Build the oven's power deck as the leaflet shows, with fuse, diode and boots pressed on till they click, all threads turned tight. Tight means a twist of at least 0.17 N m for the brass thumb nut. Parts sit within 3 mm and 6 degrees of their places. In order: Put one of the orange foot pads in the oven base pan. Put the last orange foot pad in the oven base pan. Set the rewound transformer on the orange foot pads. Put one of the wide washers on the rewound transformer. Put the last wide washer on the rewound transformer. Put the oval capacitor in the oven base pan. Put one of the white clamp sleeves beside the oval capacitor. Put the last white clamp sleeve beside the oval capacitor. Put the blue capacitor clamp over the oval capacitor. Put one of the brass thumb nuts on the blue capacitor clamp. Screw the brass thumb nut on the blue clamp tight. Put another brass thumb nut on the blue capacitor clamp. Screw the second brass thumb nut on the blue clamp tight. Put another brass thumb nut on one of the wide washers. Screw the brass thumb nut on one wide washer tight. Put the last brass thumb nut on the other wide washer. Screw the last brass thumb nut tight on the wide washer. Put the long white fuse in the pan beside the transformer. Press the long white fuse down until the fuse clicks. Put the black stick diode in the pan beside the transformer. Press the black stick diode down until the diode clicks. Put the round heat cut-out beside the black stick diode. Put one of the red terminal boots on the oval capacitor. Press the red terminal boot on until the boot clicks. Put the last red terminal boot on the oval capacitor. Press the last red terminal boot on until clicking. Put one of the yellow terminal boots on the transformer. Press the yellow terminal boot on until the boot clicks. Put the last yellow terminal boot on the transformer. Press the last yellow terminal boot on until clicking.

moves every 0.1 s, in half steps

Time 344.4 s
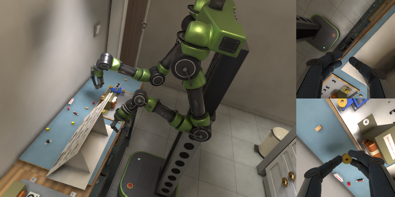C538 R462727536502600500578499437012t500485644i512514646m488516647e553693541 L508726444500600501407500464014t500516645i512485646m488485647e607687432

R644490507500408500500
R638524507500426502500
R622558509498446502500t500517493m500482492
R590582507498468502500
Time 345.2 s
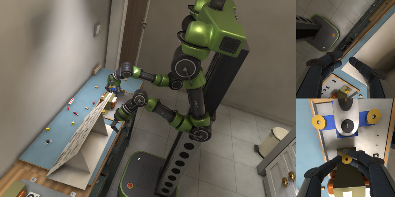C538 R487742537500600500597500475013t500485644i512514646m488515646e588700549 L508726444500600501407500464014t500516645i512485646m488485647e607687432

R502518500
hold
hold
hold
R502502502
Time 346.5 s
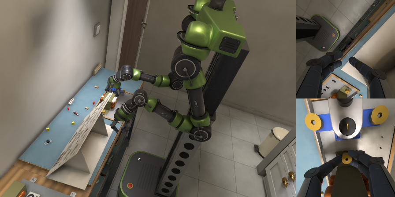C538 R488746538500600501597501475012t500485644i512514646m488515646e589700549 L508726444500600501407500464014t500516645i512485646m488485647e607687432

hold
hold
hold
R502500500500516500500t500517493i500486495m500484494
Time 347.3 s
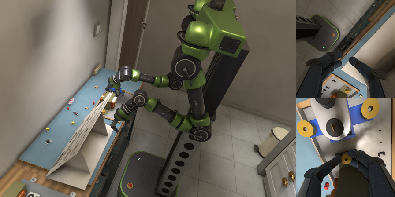C538 R488747538500600501590500456013t500484645i512513646m488515646e587700549 L508726444500600501407500464014t500516645i512485646m488485647e607687432

Rt500499500i500501500m500501500
Rt500498500i500502500m500502500
Rt500497500i500503500m500503500
Rt500497500i500504500m500504500
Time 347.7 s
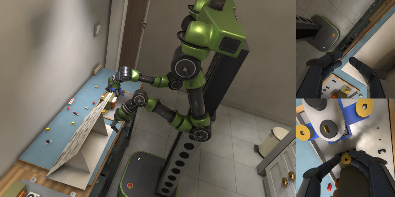C538 R488747538500600501587500451019t500480645i512516646m488518646e586700549 L508726444500600501407500464014t500516645i512485646m488485647e607687432

R500500500t500487500i500516500m500513500
Rt500489500
Ri500511500m500509500
Ri500504500
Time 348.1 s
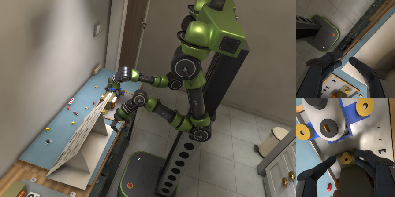C538 R488747537500600501587500451043t500469645i512530646m488529646e586700549 L508726444500600501407500464014t500516645i512485646m488485647e607687432

R502498500500496502500
R510498498500472502500
R520498494498448502500
R528498492498448500500
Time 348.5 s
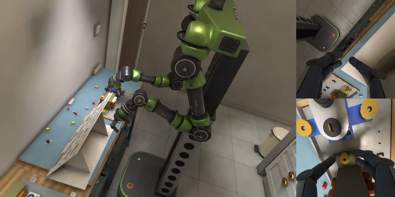C538 R489747537500600500594500465043t500469645i512530646m488530646e588700549 L508726444500600501407500464014t500516645i512485646m488485647e607687432

R530498492
R530498500506484498500
R528500510514494496500
R534500518518498496500
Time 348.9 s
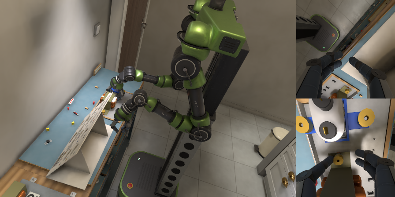C538 R493746537500600504597500476049t500464646i512530646m488530646e593700550 L508726444500600501407500464014t500516645i512485646m488485647e607687432

R540502520516500496500t500506499
R550500508t500508499
R550500490t500509499
R528500476492500502500t500509499
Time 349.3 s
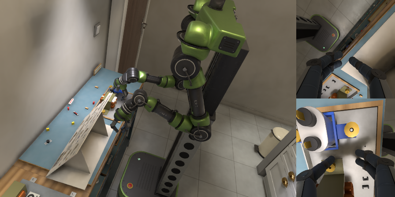C538 R499747539502600509597501475044t500469645i512530646m488530646e598699552 L508726445500600501407500464014t500516645i512485646m488485647e607687432

R500500468482500504500t500507499
R482500470474500506500t500503500
R474500470472500506500
R466500472474500506500t500495501
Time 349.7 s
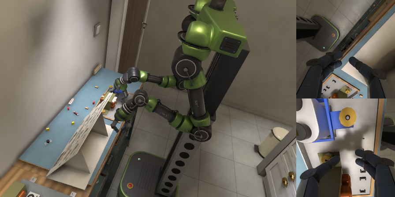C538 R498746534499600497597500475033t500480643i512530646m488530646e599699552 L508725444500600501407500464014t500516645i512485646m488485647e607687432

R458502476480500504500t500491502
R452502494t500488503
R452502512496500502500t500485503
R474502528508500498500t500484503
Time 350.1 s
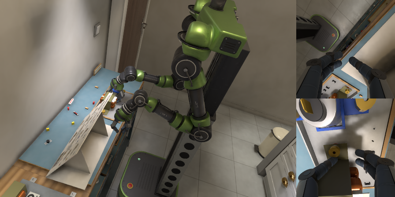C538 R491747532497600491597500476042t500470646i512530646m488530646e595699550 L508726444500600501407500464014t500516645i512485646m488485647e607687432

R500500532518500496500t500488501
R520500532526500494500t500498500 L502498502
R530498528528500494500t500504499
R534498526524500494500
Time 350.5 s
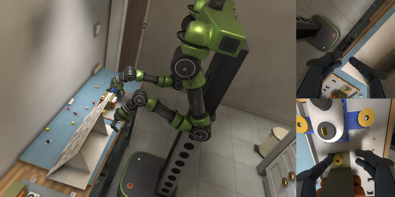C538 R493747537500600503597501476050t500463646i512530646m488530646e594700550 L508726445500600501407500464014t500516645i512485646m488485647e607687432

R540500520520500494500t500506499
R546500506t500508499
R546500488504500498500t500510499
R526500474490500502500t500510499
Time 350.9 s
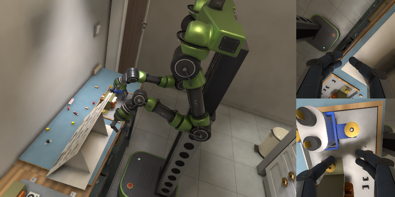C538 R499747539502600510597500476044t500468645i512530646m488530646e597699552 L508725445500600501407500464014t500516645i512485646m488485647e607687432

R502498468480500506500t500508499
R482498468474500508500
R474500470472500506500t500501500
R466500472476500506500t500496501
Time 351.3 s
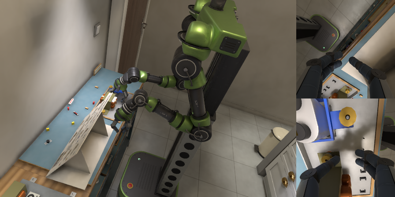C538 R498747534499600497597500475033t500480643i512530646m488530646e599699552 L508725444500600501407500464014t500516645i512485646m488485647e607687432

R458500476480500504500t500492501
R452500492t500488502
R452502512496500502500t500485503
R474502528508500498500t500485503
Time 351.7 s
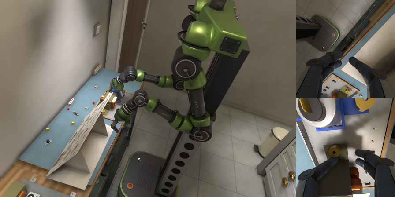C538 R491747532497600491597500475042t500470645i512530646m488530646e594699550 L508726444500600501407500464014t500516645i512485646m488485647e607687432

R498502532518500496500t500489502
R512500524t500498500
R514498512512500498500t500503499
hold
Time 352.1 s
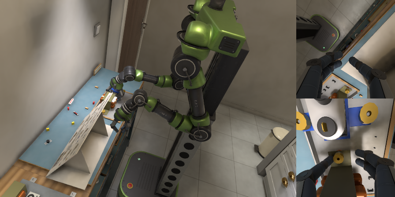C538 R492747536499600499597501475048t500464646i512530646m488530646e593700550 L508725445500600501407500464014t500516645i512485646m488485647e607687432

Rt500505499
Rt500506499
Rt500507499
R506498502502500498500t500507499
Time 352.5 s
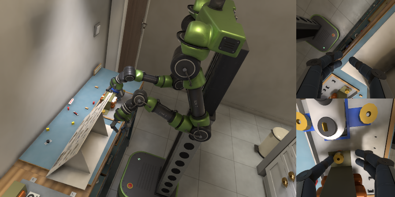C538 R492747536499600499597501475047t500465646i512530646m488530646e593700550 L508726444500600501407500464014t500516645i512485646m488485647e607687432

R514500508508500496500t500508499
R522500514516500494500t500508499
R534500520518500494500t500509499
R544500520516500494500t500510499
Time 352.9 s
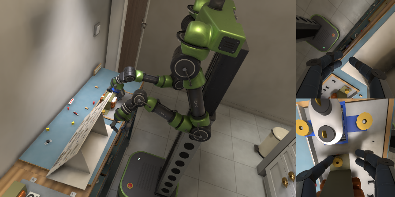C538 R494747538501600507597500475048t500464646i512530646m488530646e593700550 L508726444500600501407500464014t500516645i512485646m488485647e607687432

R552500506t500512499
R550500488502500498500t500512498
R526500474492498502500t500509498
R500500470482498504500t500499500
